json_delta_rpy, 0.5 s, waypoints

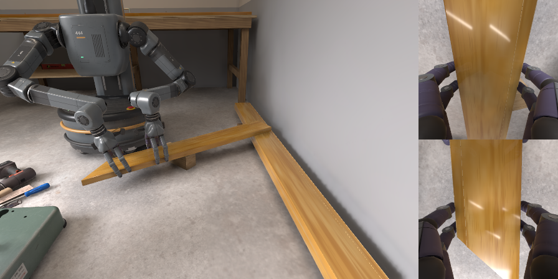R 498 172 91, -15 28 -95, 91 42 -1, 124, tips 22 -73 177, 22 71 177, -22 71 177, -22 -71 176. L 424 329 101, -2 2 -100, -91 -42 1, 124, tips 22 72 176, 22 -71 176, -22 -71 176, -22 70 176. Camera 1444 536 635, -91 5 -42, 6 100 -1

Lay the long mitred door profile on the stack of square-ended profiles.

{"right": {"position": {"x": -7.9, "y": 8.3, "z": 10.5}, "rotation": {"roll": -0.2, "pitch": -1.1, "yaw": 1.2}, "grip": 0.70, "thumb": {"thumb_x": 0.0, "thumb_y": 17.3, "thumb_z": 1.7}, "index": {"index_x": 0.0, "index_y": -30.4, "index_z": 0.9}, "middle": {"middle_x": 0.0, "middle_y": -30.4, "middle_z": 0.9}, "ring": {"ring_x": 0.0, "ring_y": 31.9, "ring_z": 1.0}}, "left": {"position": {"x": -10.3, "y": 7.1, "z": 8.8}, "rotation": {"roll": -0.3, "pitch": -1.2, "yaw": 1.0}, "grip": 0.70, "thumb": {"thumb_x": 0.0, "thumb_y": -16.4, "thumb_z": 2.5}, "index": {"index_x": 0.0, "index_y": 30.2, "index_z": 1.7}, "middle": {"middle_x": 0.0, "middle_y": 30.2, "middle_z": 1.7}, "ring": {"ring_x": 0.0, "ring_y": -30.5, "ring_z": 1.0}}}
